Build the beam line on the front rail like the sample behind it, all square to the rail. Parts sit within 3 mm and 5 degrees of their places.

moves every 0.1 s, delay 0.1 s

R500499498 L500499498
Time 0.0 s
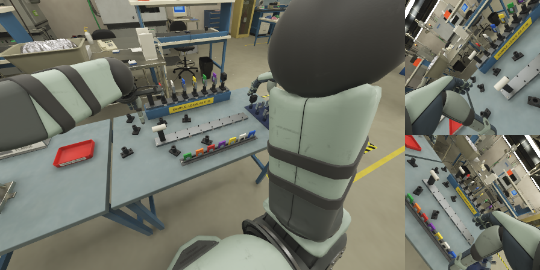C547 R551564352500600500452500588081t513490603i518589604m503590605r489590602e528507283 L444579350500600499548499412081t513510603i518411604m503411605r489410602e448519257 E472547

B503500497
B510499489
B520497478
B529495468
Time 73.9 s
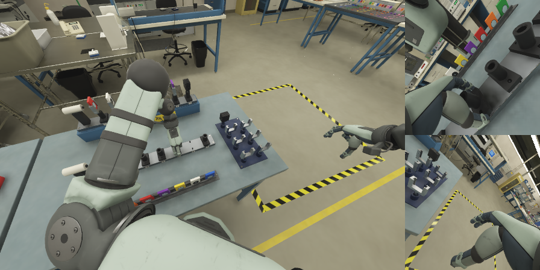C554 R619600315500600500499500600073t512497604i520582605m505582605r491534556e612529223 L469641333500600500465500593054t513493605i520426606m506427605r492464547e471543319 E520554

L499501499499499501500
L499503499498499502500t501492500i500503500m499506500
L499503499498499502500t500497500i500501500m500502500
L499502499t500501500i500499500m500499500
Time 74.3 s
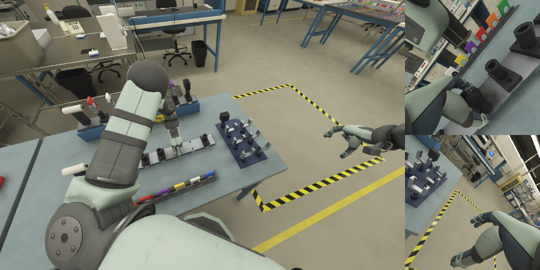C554 R619600315500600500499500600073t512497604i520582605m505582605r491534556e612529223 L469642333498600498464501593054t513493605i520426606m505427605r492463546e470544320 E520554

hold
Lt500501500i500499500m500499500
Li500499500m500499500
L499500499t500503500i500497500m500497500
Lt500508500i500493500m500494500r500501503
Lm500494500r500501504
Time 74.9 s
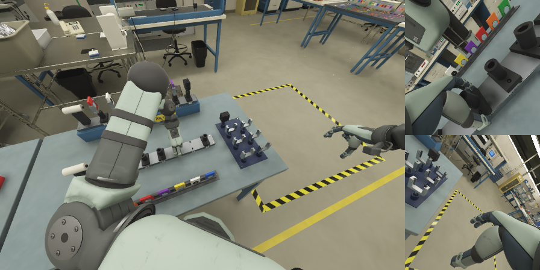C554 R619600315500600500499500600073t512497604i520582605m505582605r491534556e612529223 L469642333498600497463502593063t513498605i520422606m506422605r492464547e470545320 E520554

Lr500501504
Lr500501505
L499495499t500503500i500498500m500497500r500501504
L499486499m500497500r500501504
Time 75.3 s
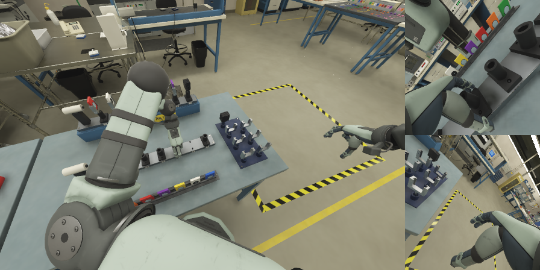C554 R619600315500600500499500600073t512497604i520582605m505582605r491534556e612529223 L469642333498600497463502593073t512504605i520417606m506418605r492465553e470544320 E520554

L496478500500496500500
L491472500500488499500
L483473501500483499500
L475478503501481500500
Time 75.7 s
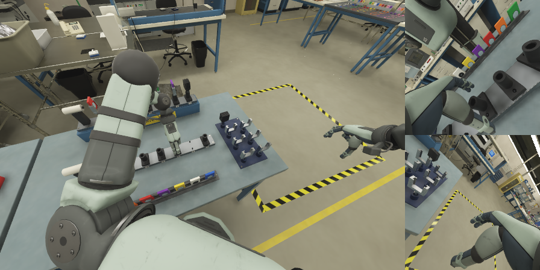C554 R619600315500600500499500600073t512497604i520582605m505582605r491534556e612529223 L465631334499600497450502587077t512506605i520416606m506416605r492466555e463536317 E520554

L470485504501481500500
L467490505500481500500
L466494505500482500500
L466496505501482500500
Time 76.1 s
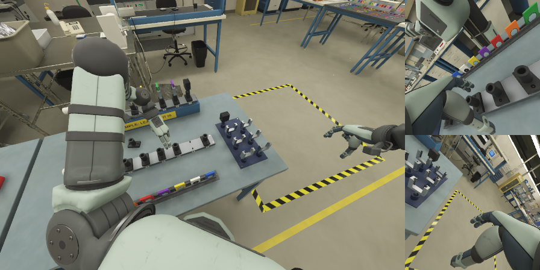C554 R619600315500600500499500600073t512497604i520582605m505582605r491534556e612529223 L452626336499600498428501569077t512506605i520416606m506416605r492466555e449532316 E520554

L466498505501481500500
L466499505501481500500
L465500504500481500500
L466501505500481500500
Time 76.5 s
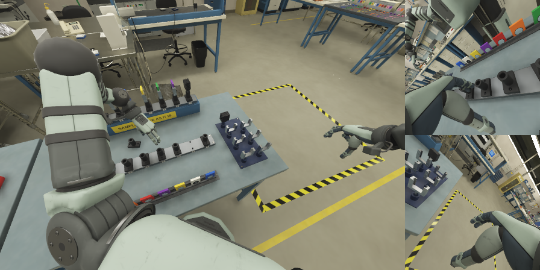C554 R619600315500600500499500600073t512497604i520582605m505582605r491534556e612529223 L438626339500600498411500546077t512506605i520416606m506416605r492466555e435532313 E520554

L466502505501482500500
L466502505501482500500
L467503504501481500500
L467505504501481500500
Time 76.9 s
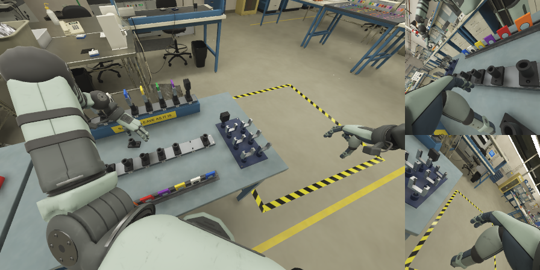C554 R619600315500600500499500600073t512497604i520582605m505582605r491534556e613529223 L424627341500600499402500520077t512506605i520416606m506416605r492466555e422535309 E520554

L470508504501482500500
L476511504501484500500
L485510502500489500500
L494506500500495500500
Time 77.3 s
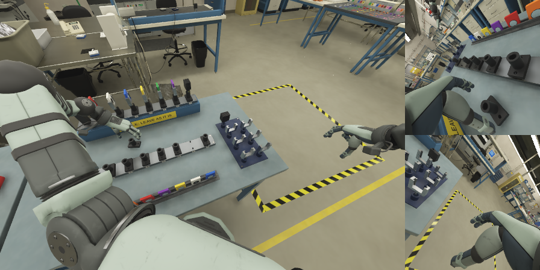C554 R619600315500600500499500600073t512497604i520582605m505582605r491534556e613529224 L413631343500600500400500497077t512506605i520416606m506416605r492466555e413539306 E520554

hold
hold
hold
hold
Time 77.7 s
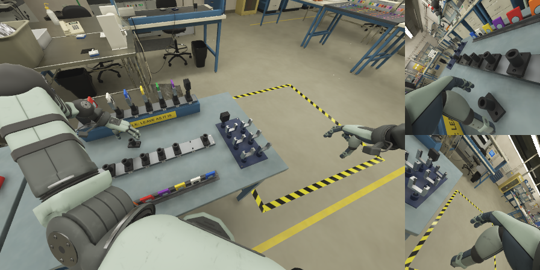C554 R619600315500600500499500600073t512497604i520582605m505582605r491534556e613529224 L413632343500600500400500496077t512506605i520416606m506416605r492466555e412539306 E520554

hold
hold
L501499499
hold
L501499499
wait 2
L502509498
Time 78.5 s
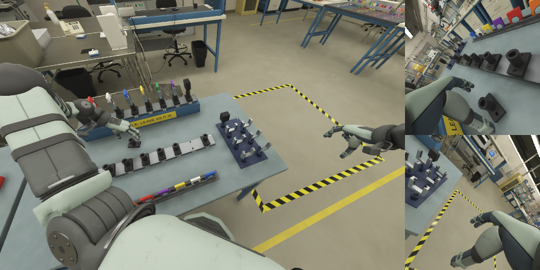C554 R619600315500600500499500600073t512497604i520582605m505582605r491534556e613529224 L413632344500600500400500496077t512505605i520416606m506416605r492466555e413539306 E520554

L503520498t500499500i500501500m500502500
L502526499t500496500i500504500m500505500
L500526499501499501500
L500520499t500497500i500503500m500504500
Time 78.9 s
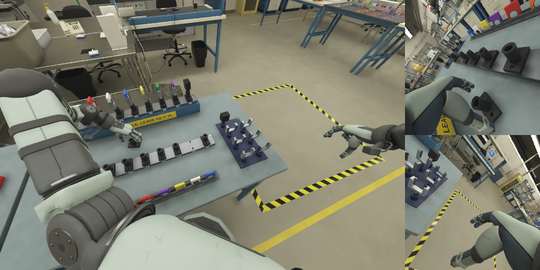C554 R619600315500600500499500600073t512497604i520582605m505582605r491534556e613529224 L414640343500600500400500496072t513503605i520419606m506419605r492466555e412545310 E520554

L500512499500500500500t500497500i500503500m500504500
L500506499t500497500i500503500m500505500
Lt500497500i500503500m500505500
L500500499t500497500i500503500
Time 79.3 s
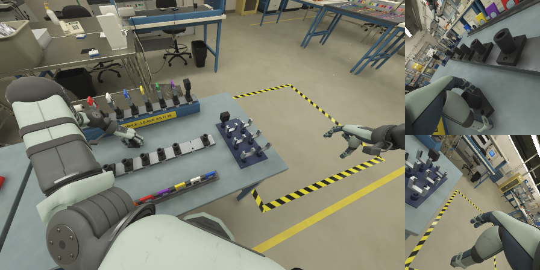C554 R619600315500600500499500600073t512497604i520582605m505582605r491534556e613529224 L414646343500600500400500496063t513499605i520422606m506424605r492466555e412548311 E520554

Lt500497500i500503500
Lt500497500i500503500
Lt500501500i500499500m500501500
Lt500496500i500501500m500504500
Lt500491500i500503500m500506499r500500498
L501498499t500489500i500505500m500506499
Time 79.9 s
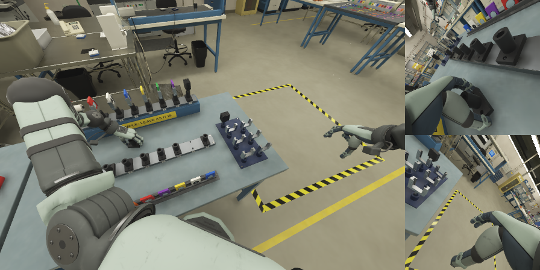C554 R619600315500600500499500600073t512497604i520582605m505582605r491534556e613529224 L414646343500600500400500496057t513496605i520425606m505427605r492466555e412548311 E520554

L502491499500502500500m500506499r500500498
L505482498500505500500t500490500i500504500m500508499r500500498
L516476498501511500500r500500498
L529475498501516500500r500500498
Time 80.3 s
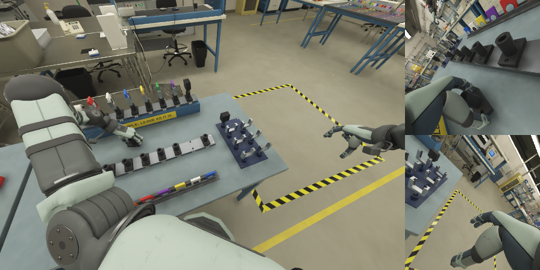C554 R619600315500600500499500600073t512497604i520582605m505582605r491534556e613529223 L416641343500600500400500501054t513495605i520428606m506428605r492466552e415544311 E520554

L537478498500518500500t500489499r500500498
L540482497499519500500
L541485497500519500500r500500498
L542487497500519500500
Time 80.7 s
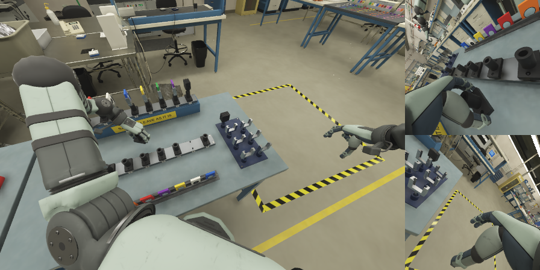C554 R619600315500600500499500600073t512497604i520582605m505582605r491534556e612529224 L431633343500600500404500528054t513494605i520428606m506428605r492466550e429537314 E520554

L542488496500519500500
L542489497500518500500r500499498
L542490497500518500500
L542491497500519500500
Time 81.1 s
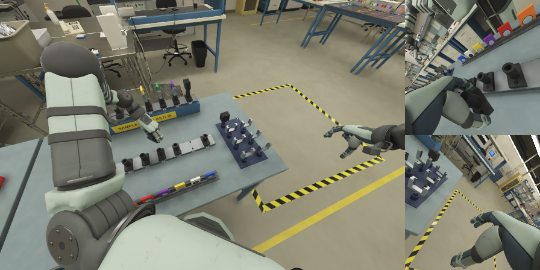C554 R619600315500600500499500600073t512497604i520582605m505582605r491534556e612529223 L449628342500600500415500553054t513494605i520428606m506428605r492465548e444533316 E520554

L542493497500519500500
L543494497500519500500r500499499
L542496497500518499500
L542499497500518499500
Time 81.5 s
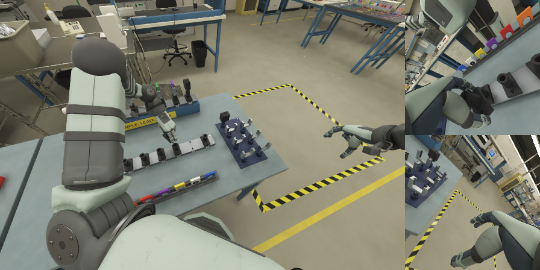C554 R619600315500600500499500600073t512497604i520582605m505582605r491534556e612529223 L467626341500600500434500575054t513494605i520428606m506428605r492464547e457533316 E520554

L541504498500518500500
L538510497500518500500
L528516498500516500500
L515520498501512500500
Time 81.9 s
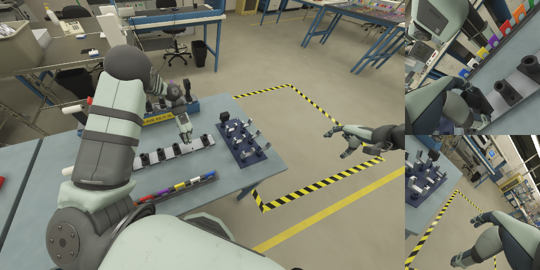C554 R619600315500600500499500600073t512497604i520582605m505582605r491534556e612529223 L484629340500600500456500590054t513494605i520428606m506428605r492464546e468539318 E520554

L505516499501507499500
L500510499
L499505499
L498503499
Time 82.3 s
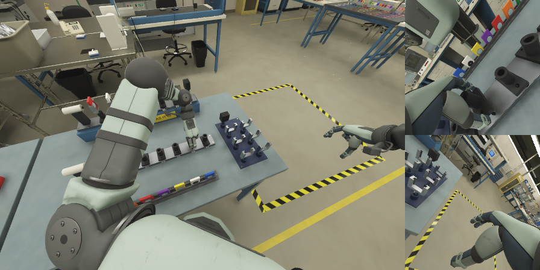C554 R619600314500600500499500600073t512497604i520582605m505582605r491534556e612529223 L487635340500600500464500593054t513494605i520428606m506428605r492464546e471543319 E520554

L499502499
hold
L499500499
hold
